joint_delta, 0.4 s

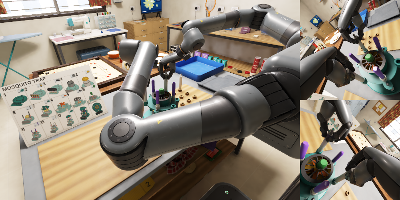R joints 97 48 -83 99 -110 56 -129, 545 66 234, 10 0 -99, 87 49 9, 6, tips 17 37 123, 24 56 124, 6 62 124, -14 42 56. L joints 35 74 -23 122 88 -67 -2, 539 201 236, 2 0 -100, -63 78 -1, 5, tips 15 -36 122, 24 -54 124, 6 -62 124, -13 -53 121. Torso joints 603. Base. Camera -22 574 598, 68 -48 -55, -60 -80 -4

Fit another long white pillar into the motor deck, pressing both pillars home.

R494492496486507499489494t504531485i499485493m500483493r500500500 L495491486489492504491495t506471486i499517492m500512496r500500500 T499 B500500500
